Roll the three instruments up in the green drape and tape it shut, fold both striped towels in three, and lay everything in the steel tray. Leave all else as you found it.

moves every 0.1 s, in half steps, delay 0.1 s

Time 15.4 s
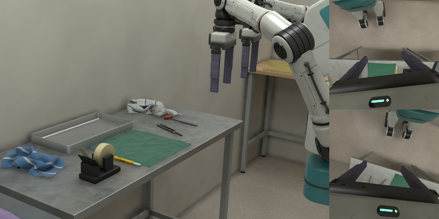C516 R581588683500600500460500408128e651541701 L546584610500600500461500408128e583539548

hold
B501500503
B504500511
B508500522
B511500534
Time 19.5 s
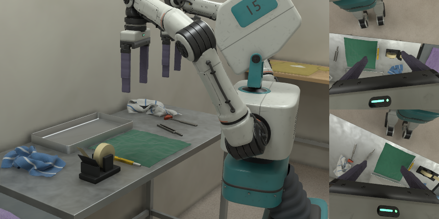C516 R509588679500600500465500406128e577541699 L478584605500600500465500406128e520539542

B516499442
R501500497 B514499449
R499500498 B512499457
L499500498 B509500466
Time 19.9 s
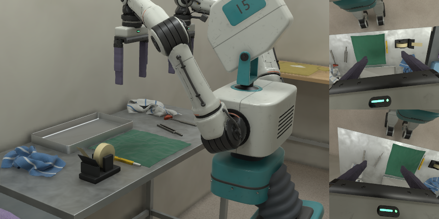C516 R518588694500600500449500414128e589541703 L474584627500600500450500414128e504539559

B507500475
R499500498 B505500484
L501500497
R499500498
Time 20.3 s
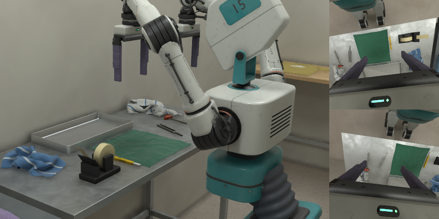C516 R522588700500600500443500418128e594541704 L473584636500600500444500417128e497539567

hold
hold
hold
R500498500 L500498500
R500488500e500488500 L500488500e500488500
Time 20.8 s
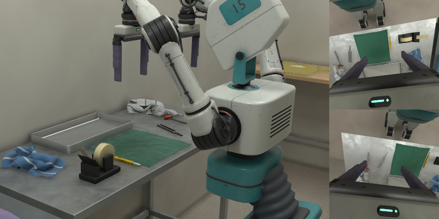C516 R521588699500600500444500417128e594541704 L474584635500600500444500417128e497539567

R500476500e500474500 L500476500e500474500
R500464500e500464500 L500464500e500464500
R500454500e499460498 L500454500e501460502
R500450500e497458499 L500450500e500458504
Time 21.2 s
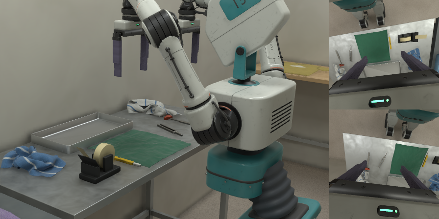C516 R521583699500600500443500418128e594536704 L474579635500600500444500417128e497534567

R500454500e499458498 L500454500e501458502
R500458500e500460500 L500458500e500460500
R500460500e500460500 L500460500e500460500
R500462500e500460500 L500462500e499460498
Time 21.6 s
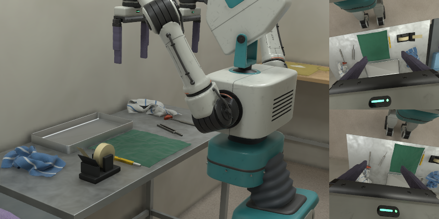C516 R521572699500600500444500417128e593527703 L474568635500600500444500417128e497525568

R500462500e500460500 L500462500e499460498
R500460500e500460500 L500460500e500460500
R500460500e500460500 L500460500e500460500
R500460500e500460500 L500460500e500460500
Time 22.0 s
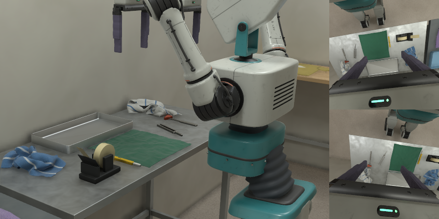C516 R521564699500600500443500418128e593518703 L474559635500600500444500417128e497516568

R500462500e500460500 L500462500e500460500
R500466500e501460502 L500466500e499460498
R500474500e502462503 L500474500e499462494
R500486500e502478503 L500486500e500478496
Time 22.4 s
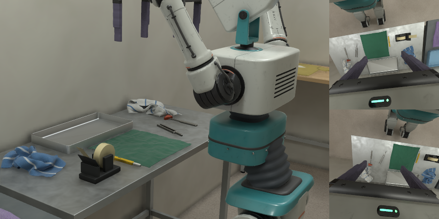C516 R522555699500600500444500417128e593509703 L474551635500600500444500417128e497507567

hold
hold
hold
hold
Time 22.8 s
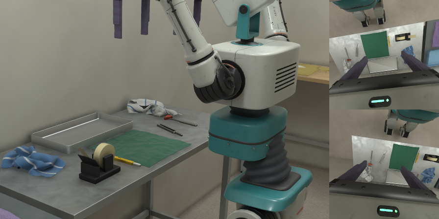C516 R521553699500600500443500418128e594506704 L474549635500600500444500417128e497504567

E499504
R500500500 E496523
E491550
E487571
E487573
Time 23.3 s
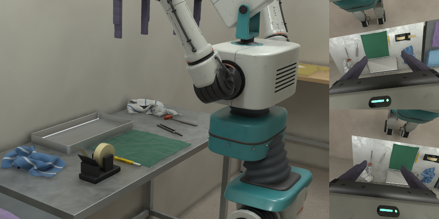C516 R521553699500600500444500417128e594506704 L474549635500600500444500417128e497504567

E490553
hold
hold
hold
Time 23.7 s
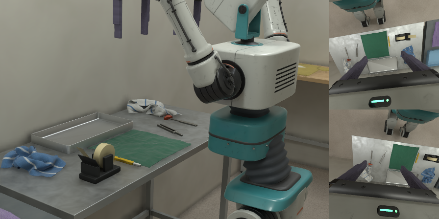C516 R521553699500600500443500417128e594506704 L474549635500600500444500417128e497504567

hold
hold
hold
R493518505500502500460e495510513 L495520493500500500460e484508487
R485540510500506500460e489522530 L491544487500500500460e466518472
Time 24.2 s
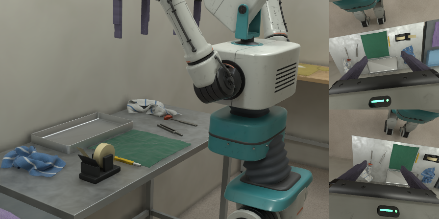C516 R521554699500600500443500418128e594506704 L474550635500600500444500417128e497504567

R479562515500510500460e483534543 L483568482500500500460e448534463
R474578518500512500500 L481586479e437546458
R474584518500512500500 L483592478500498500460
R475586517500512500460e483532531 L484592477500498500460
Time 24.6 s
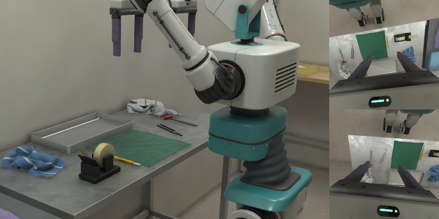C516 R516569703500600500437500422097e590512711 L470566631500600500444500417088e487511559

R479588515501512502460e483540536 L485594479502500499460
R479590515501514502460e483534529 L486596483501500497470e460546474
R482590512500514500460e485526520 L487596485e459548482
R484590511500512500500e483534524 L488596486500498500500
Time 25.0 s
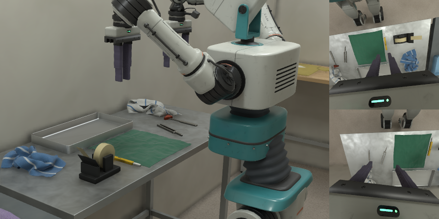C516 R512589706500600500429500429088e586519718 L467588626500600500445500417028e479519552

R488592511500512500500e482544530 L492596488
R491592508498514501500e483538524 L493596490e471542493
R493594505499514503500e484534519 L494596495e466550497
R494594502501512502475e483546524 L497596495e469548504
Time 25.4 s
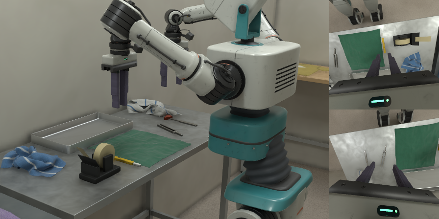C516 R509610708500600500422500437057e582528723 L465609624500600500445500416028e472528550

R499594503 L499596498e469554504
R501594502500502500500 L500596500e472552509
R500588500e484552519 L500590500e476546511
R499578498e488556521 L500578500e478550507
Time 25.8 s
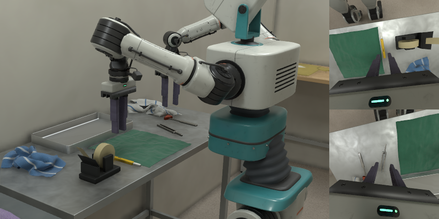C516 R509631708501600500420501440042e577537727 L464631624500600500445500416028e465540552

R500562500e489538512 L500560500e485542506
R498542501e491520504 L500540500
R500520500 L500520500
L500506500
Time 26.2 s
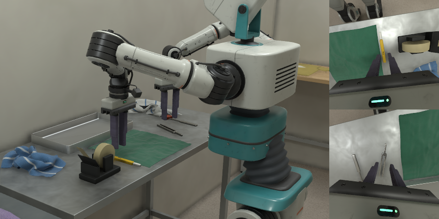C516 R509643708500600500420500440042e574546730 L464643623500600500445500416028e462548553

R500500500
hold
R500502500 L500500500
R501508502 L503508501
R504518502 L504520502
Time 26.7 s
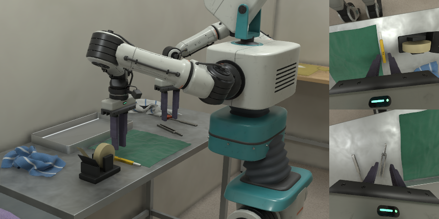C516 R509644708500600500420500440042e574546730 L464643624500600500445500416028e462548554

R505528504e501524509 L505530504
R504536502e503532512 L505534504
R501532502e497526507 L504530502
R500522500 L500522500
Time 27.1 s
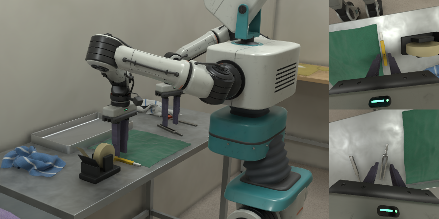C516 R510650709500600500420500440042e574551732 L466650624500600500445500416028e461551556

R500518500 L499518498
R500518500 L500514500e496516498
R500514500 L500510500e496520498
R500508500 L500508500e497518495
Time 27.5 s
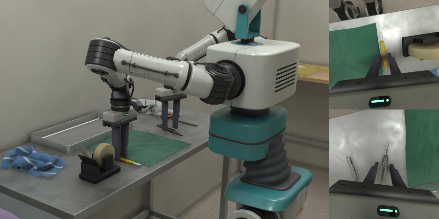C516 R510654709500600500420500440042e573554732 L466654624500600500445500416028e460553557

R500504500
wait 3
R500500500500500500493 L500500500500500500493
hold
hold
